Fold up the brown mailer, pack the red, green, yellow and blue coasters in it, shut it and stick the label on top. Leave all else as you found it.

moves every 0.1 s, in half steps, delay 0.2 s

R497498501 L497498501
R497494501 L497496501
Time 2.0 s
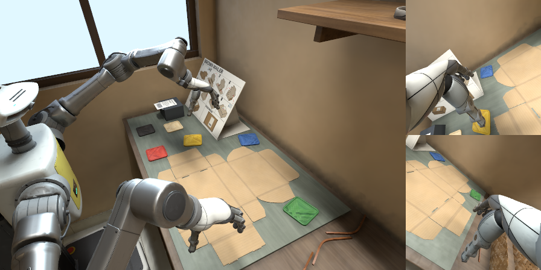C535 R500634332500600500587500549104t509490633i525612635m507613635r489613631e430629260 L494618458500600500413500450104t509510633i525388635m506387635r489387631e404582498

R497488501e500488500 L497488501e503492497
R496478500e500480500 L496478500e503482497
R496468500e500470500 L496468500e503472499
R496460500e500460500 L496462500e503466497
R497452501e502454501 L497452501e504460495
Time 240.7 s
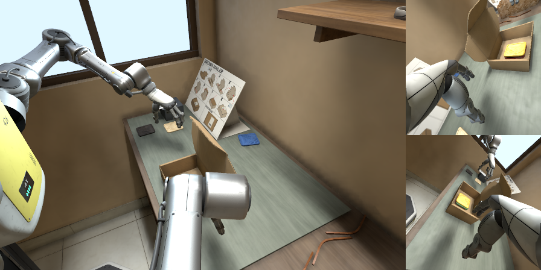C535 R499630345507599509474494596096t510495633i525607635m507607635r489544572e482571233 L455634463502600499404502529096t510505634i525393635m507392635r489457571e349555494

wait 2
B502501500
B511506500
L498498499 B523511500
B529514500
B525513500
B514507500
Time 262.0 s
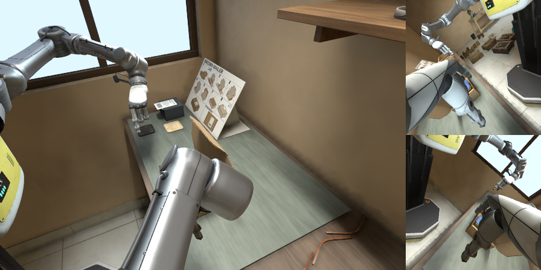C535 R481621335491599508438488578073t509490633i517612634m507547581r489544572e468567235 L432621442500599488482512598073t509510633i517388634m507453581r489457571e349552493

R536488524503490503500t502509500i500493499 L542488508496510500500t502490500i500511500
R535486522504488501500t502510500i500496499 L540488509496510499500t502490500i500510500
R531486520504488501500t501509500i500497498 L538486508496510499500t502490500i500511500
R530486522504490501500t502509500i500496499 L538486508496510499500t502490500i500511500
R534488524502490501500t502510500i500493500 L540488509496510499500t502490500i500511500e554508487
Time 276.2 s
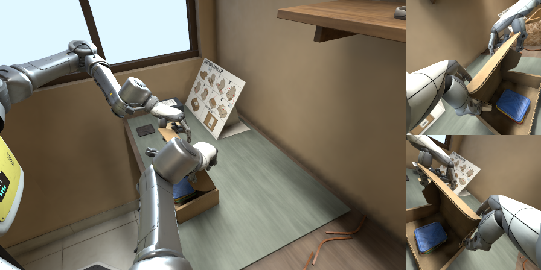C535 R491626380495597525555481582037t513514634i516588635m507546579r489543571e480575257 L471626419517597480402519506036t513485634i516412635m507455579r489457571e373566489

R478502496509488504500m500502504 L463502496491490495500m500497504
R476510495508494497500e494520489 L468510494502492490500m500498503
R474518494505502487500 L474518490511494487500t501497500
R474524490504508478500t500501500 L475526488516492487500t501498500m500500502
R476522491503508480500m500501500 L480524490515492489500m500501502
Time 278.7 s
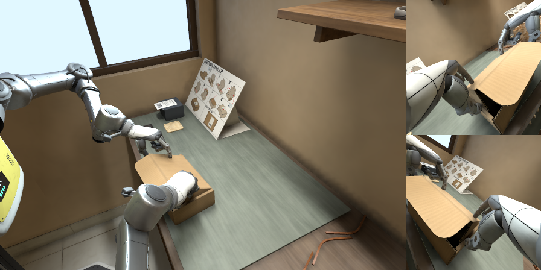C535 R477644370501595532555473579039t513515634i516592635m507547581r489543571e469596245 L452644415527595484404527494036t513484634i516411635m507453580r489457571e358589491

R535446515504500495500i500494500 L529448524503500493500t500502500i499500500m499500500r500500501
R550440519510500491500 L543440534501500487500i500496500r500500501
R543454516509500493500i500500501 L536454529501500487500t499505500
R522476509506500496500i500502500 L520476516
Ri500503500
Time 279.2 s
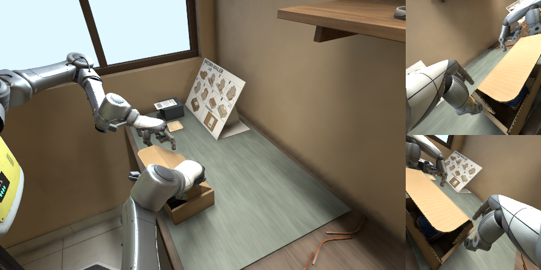C535 R485634373503596528555474580035t513514634i516584635m507547581r489543571e475585250 L458634420526596487404526494035t513485634i516413635m506453580r489457571e363579491

hold
L497498497
R495482496500502500500t499496500i500504500 L501490509t500503500i500497500
R488450491497502503500t499493500i500507500 L506478528t499506500i500493500
R482434491492506505500t499493500 L515474534502508501500t499506500
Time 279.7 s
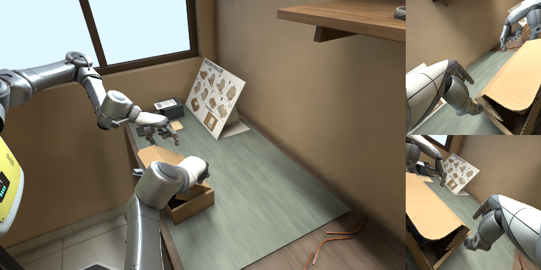C535 R486633374504595530554473579037t513515634i516588635m507547581r489543571e475584250 L460633421528595487404527494037t513486634i516412635m506453580r489457571e363578492

R479446494486512510500e518434520 L524482520506522502500
R477466500480516512500 L533490508507532505500
R477480504475518514500 L537492504507534505500
R476488508473518515500 L537492504507534503500
R475490510472518517500 L535492503507534503500
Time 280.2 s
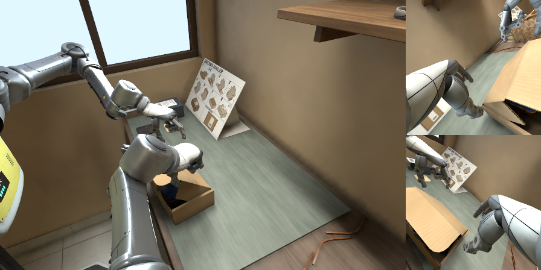C535 R482621372499598519564486576047t512507634i516594635m507547581r489543571e478571253 L466629427523596487404525511047t512492634i516406635m506453580r489457571e363569492

R473490509472520517500 L533492502507536505500e550426481
R474490507473520515500 L533496498507536505500e563418470
R476492508475518516500 L536502490507534503500e573416460
R477494510475518516500 L537512482509534504500e590414443
R476498517478516513500 L538518478509534505500
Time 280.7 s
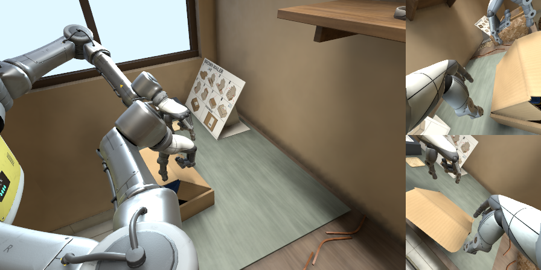C535 R475619373485599496576514563047t512507634i516594635m507547581r489543571e484561270 L475628427516598487412520543047t512492634i516405635m506453580r489457571e374552488

R477504527484512509500 L540524475509534505500
R478514541489508506500 L540526473509534504500
R478522552 L539528470509534504500
R482522547 L537532471509532504500e591498406
R489510524 L531536469507528503500e571526431
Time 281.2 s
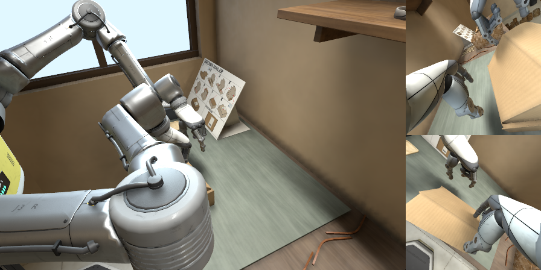C535 R469621381474595484581531551047t512507634i516594635m507547581r489543571e487557287 L486634421508599490430513570047t512492634i516405635m506453580r489457571e400531467

L523542468505524504500e552548458
L514550469503516503500e536564484
L507558471502508501500e525574501
L502566473e515580510
L500552478e510562506
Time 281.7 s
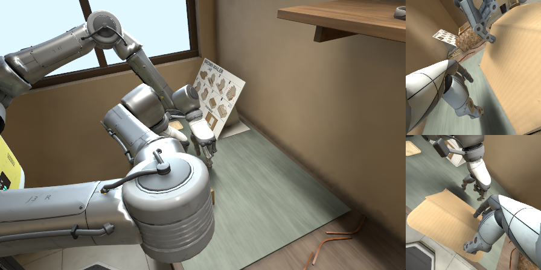C535 R467623385474595484581530551047t512507634i516594635m507547581r489543571e487559295 L493646413503600494447507584047t512492634i516405635m506453580r489457571e417537452

L497524490e506532502
L497502497e504514500
hold
hold
R496508499497502501500 L490504492
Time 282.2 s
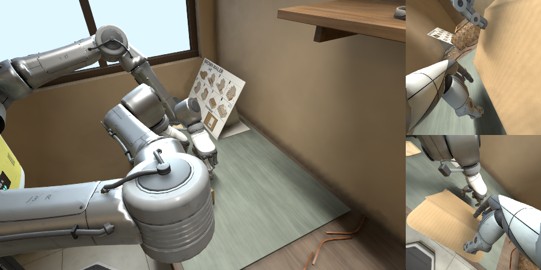C535 R467623385474595484581530551047t512507634i516594635m507547581r489543571e487559295 L493655410503600494447507585047t512492634i516405635m506453580r489457571e419548454

R494516498 L483510483
R493518495499500502500e500506500 L478512479
R491516495e501508498 L478510479500502500500
R491514495504500495500 L484506485
R490514494508500486500
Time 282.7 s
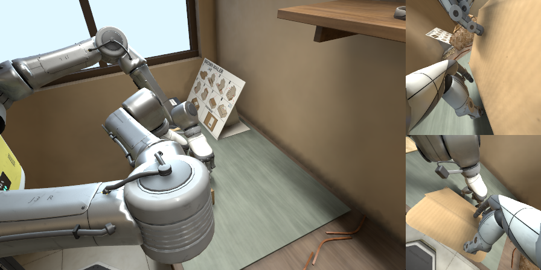C535 R466626385473595483581532550047t512507634i516594635m507547581r489543571e487561295 L490658406503600494447507584047t512492634i516405635m506453580r489457571e418550455

R488516493511500483500 L496500499
R490516494512500481500
R493520495512500479500
R498524499516500476500
R500526500516500474500
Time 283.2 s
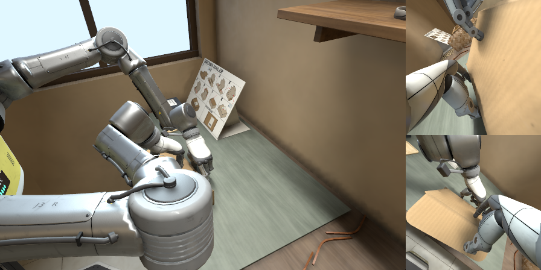C535 R465630384486599491584517552048t511507634i516594635m507547581r489543571e487565294 L489658405503600494447507585047t512492634i516405635m506453580r489457571e417550456

R500526500516500476500t500502501
R507524505511500483500
R512522509505500491500e499518504
R515520510501500498500t500505500
R515516510
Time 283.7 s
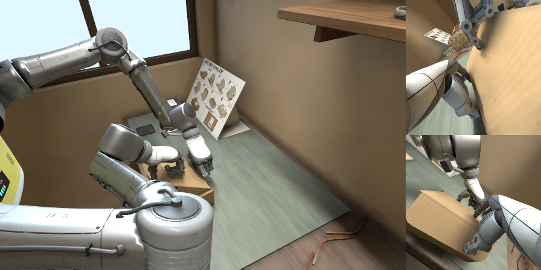C535 R467637385504600502585495553051t511504634i516594635m507547581r489543571e487576293 L489658405503600494447507585047t512492634i516405635m506453580r489457571e417550456

R506518502505500493500t501507500
R493524495509500486500
R486522491510500485500t501508500 Li501500501
R485516490507500488500
Rt501507500
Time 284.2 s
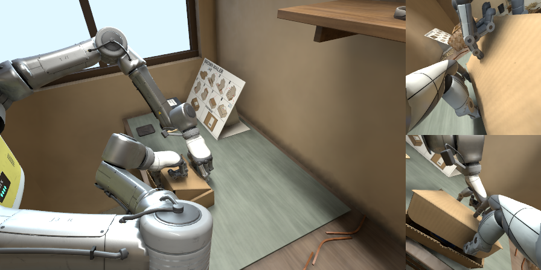C535 R468642386510599506584489553050t511505634i516595635m507547581r489543571e486580293 L489658405503600494447507585047t512492634i516405635m506453580r489457571e417550456

Li502501500
Rt501506501
Ri501496501 Li501502500
R498502499i501495501 Li501502500
R500504500t501505500i501496500
R501506503t500509500i500491500m500500498r500500499
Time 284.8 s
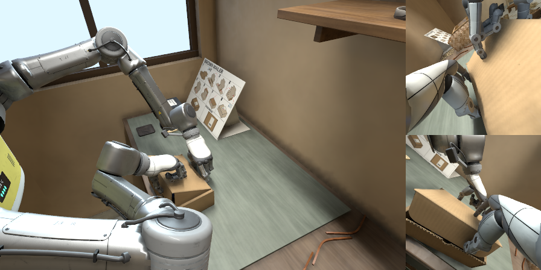C535 R467643385513599508584485552049t511507634i516597635m507547581r489543571e485584293 L489658405503600494447507585047t512492634i516405636m506453580r489457571e417550456

R501510503t500508500m500500497r500501498
R498514499t500508500i500493501r500500497 Li501500500
Rt501509500m500500497r500501497
R498508499t501508500
Rt500508500m500500497r500501498
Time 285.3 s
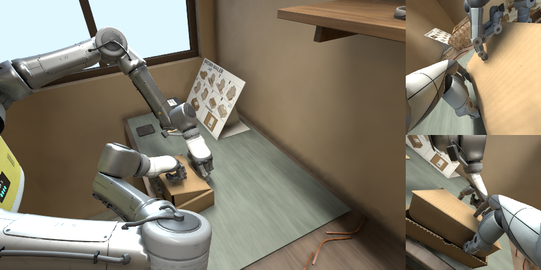C535 R467645385514599508584484552048t511507634i516595635m507547578r489544569e485585293 L489658405503600494447507585047t512492634i516406636m506453580r489457571e417550456

Rt500508500
Rt500508500
R495502496495500509500t500509500r500500499
R490500492493500512500e503482499 Li501501500
R488504493494500510500t500507500i501493500
R488510493495500509500t500507500i501490500
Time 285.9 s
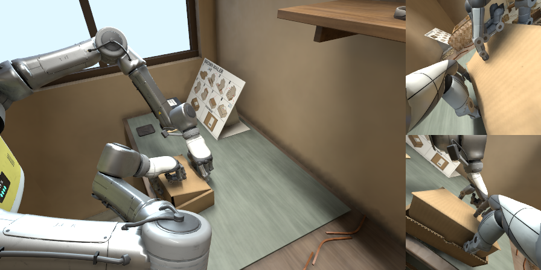C535 R466645385512599507584486552049t511507634i516597636m507547574r489545566e485585293 L489658405503600494447507585047t512492634i516405635m506453580r489457571e417550456

R488514493495500509500t500507500i501487501
R490516494495500507500t500509500i501485501m500501499r500500499 Li500500499
R490520494t500509499i501484500m500501498r500500498
R490522494t500510499i501482500m500500497r500501498 Li499499500
R491522495497500501500t500510499i502481500m500500497r500501498
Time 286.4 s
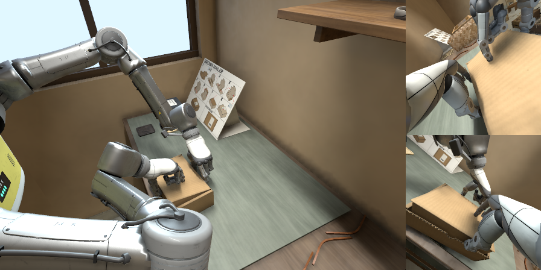C535 R464647384507600505585491553045t512512634i516599635m507547574r489545565e485584293 L489658405503600494448507585046t512492634i517407635m506453580r489457571e417550456

R495518496500500500500t500509499m500500497r500501498
R499514497500500500500t499500500i501499500m500501497r500501497
Rt499497500i500502500r500500498
Rt499495501i500504500m500500501r500500501
Rt499495500i500505500m500499503r500499503
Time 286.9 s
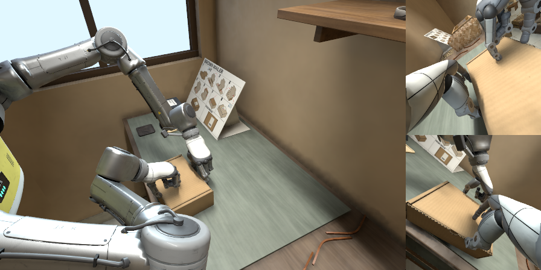C535 R463650383508600505584491553034t513517633i517586635m507548569r489546561e485587293 L489658405503600494448507585047t512492634i516405635m506453580r489457571e417550456

Rt501505500i500498500m500499504r500499504
R499504497t501506500i500499500m500499504r500499504
R494496498501500498500t501505500m500500504r500499503
R489488500502500494500m500500504r500499503
R475488520507500488500t500498500i500504500m500500506r500499505e495514536
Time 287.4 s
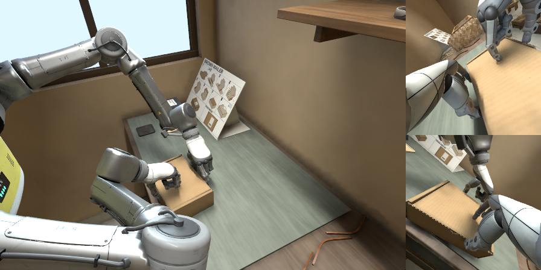C535 R463650383508600505584490553037t513514634i517586635m507547573r489545566e485588293 L489658405503600494448507585047t512492634i516405635m506453580r489457571e417550456

R465498540511500483500t499493500i500508500e489526562
R472508541511500483500t499491500i500509500
R487510527508500486500
R504506519505502493500 L506498502500502500500
R518502515501506498500 L516498504500504500500
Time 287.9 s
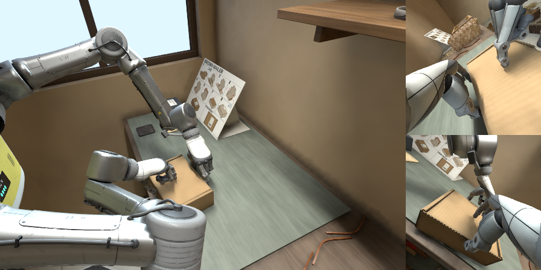C535 R458650390520597512582477552046t512509634i517594635m507547580r489544571e483592302 L489658405503600494448507585047t512492634i516405635m506453580r489457571e417550456

R523498517500508500500 L525498507500508500500
R526500521501508498500 L530498511501508498500
R526500523501508498500t501503500e501492513 L531498510501508498500
R523498519500508500500 L526500510500508500500e516526480
R514498509 L515498506e510526491
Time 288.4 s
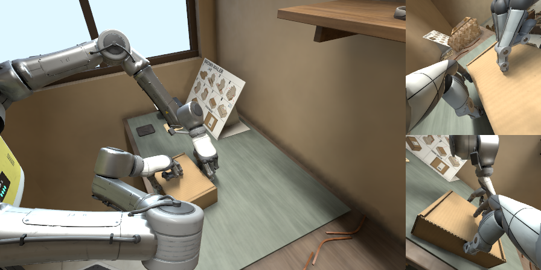C535 R464651395523597512585474547050t511505634i517595635m507547580r489544571e482594306 L495658407503600494452507588047t512492634i516405635m506453580r489457571e421551451

Rt501503500
R498498499
Rt501503501
R498496499t500502501i499498500 L499496497i500502500
R497482497t500501500i500494500 L504480501t500497500i500506500
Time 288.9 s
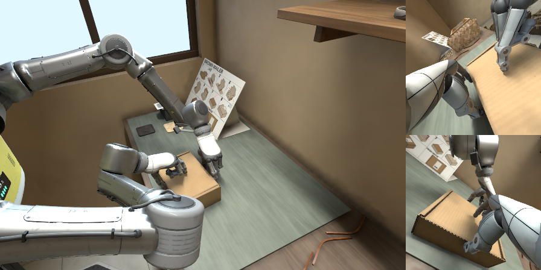C535 R466650397523597511586475544048t511507633i517595635m507547580r489544571e482593308 L498658409503600494455507589047t512492634i516405635m506453580r489457571e422554450

R494464493t500499500 L507458505t501493500i500509500e497488503
R499440480500498500500i500495500 L504430506t502490500i500511500e488476515
R510424469498496499500i500495500 L497412507t501491500i500511500e478466524
R521434467495488502500t500499500i500495500 L483410517t501491500i500511500e468462533
R529456470492480505500t500499500i500495500 L470422529t501493500i500511500e463460535
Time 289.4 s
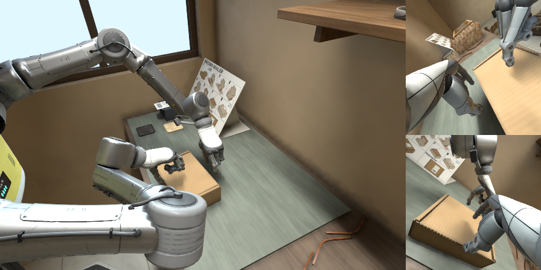C535 R466641394523597511586475545045t511506634i516588635m507547580r489544571e483589307 L500647410503600494455507589034t513485634i516416635m506453580r489457571e421550451

R537474476491472507500i500495500 L457432546t501493500i500507500e455456539
R540488479488468508500t500499500i500495500 L446444557t501492500i500505500e445468550
R544496480488466510500t500499500i500495500 L437450564t500498500i500501500e439478554
R544498480488466510500i500495500 L440456563t500497499i501507499m500499500r500500499e438486551
R544498480488464510500t500499500i500495500 L460472538t500499500i500502500m500499501r500500501e463496531
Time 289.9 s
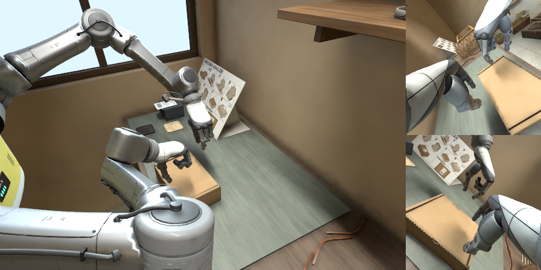C535 R475633387515599507574484565042t511505634i516580635m507547580r489544571e487574290 L490629420504600494455507589017t515473634i516428636m506454580r489457571e408537463

R545498479488464508500i500495500 L484490515t501496500
R546498479488464508500i500495500 Li499499500r500500501
R546500479488466510500i500495500 Li500503499
R544498480488466510500i500495500 Lt500493498i501509498m500500498r500500497
R544496480488466510500i500495500 Lt500501500i500499500m500501500r500500499
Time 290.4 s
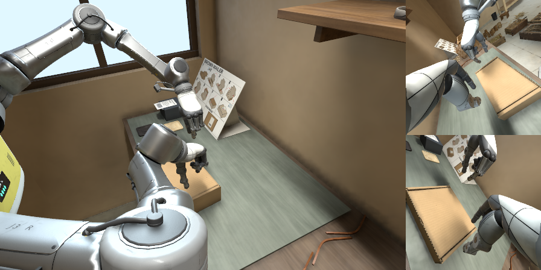C535 R487633382506600498550499587040t511504634i516573635m507547580r489544571e486561276 L483624427503600494455507589012t515470634i517430635m506453580r489457572e398534470

R541496482488466508500i500495500 Lt500496499i500502499m500500499
R544496480488466508500i500495500 Lt500502501i499495501m500500501r500500501
R544498480486466508500i501495500 Lr500500501
R541496483486468508500i501495500
R523496490492478505500i501495500
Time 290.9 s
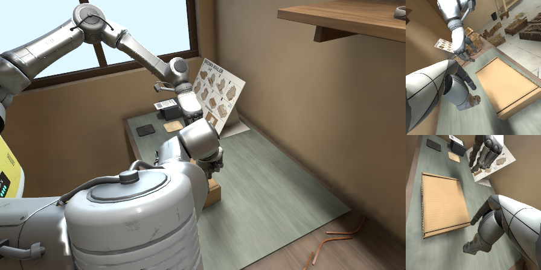C535 R499633377500599487520512597036t511504634i517565636m507547580r489544571e484547276 L483624427503600494455507589008t516467634i517433635m507453580r489457571e398534470

Ri500495500e501496515
Ri500495500
Ri500495500
Rt501507500i501495498
Rt500503500i500498500 L498498499
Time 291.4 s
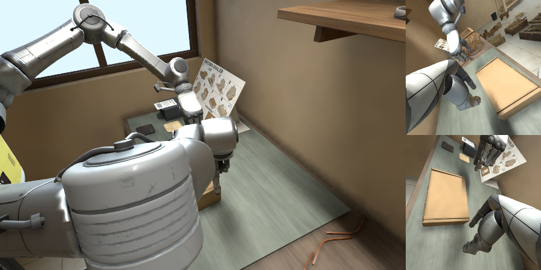C535 R503633375499598483507517598032t511504634i518558636m507547580r489544571e484542280 L483624427503600494455507589010t515468634i517431635m507453580r489457571e398534470

Rt501505500i500499500
Rt501506500 L498498499
Rt501509500i500499500 L498498499
Rt501509500
Rt502509500 L498498499
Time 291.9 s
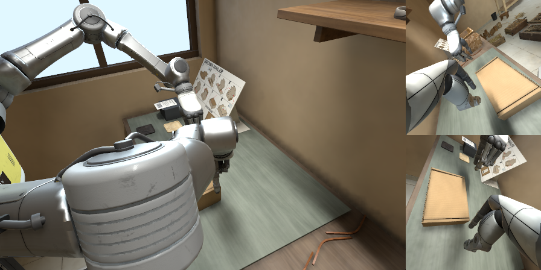C535 R503633375499598482507518598023t512512634i518555635m507547580r489544571e484542281 L483624427503600493455507589010t515468634i517431635m507453580r489457571e398534470

Rt501509500
Rt501508500
Rt501507500
Rt501507500
Rt501507500 L496500499494500498500
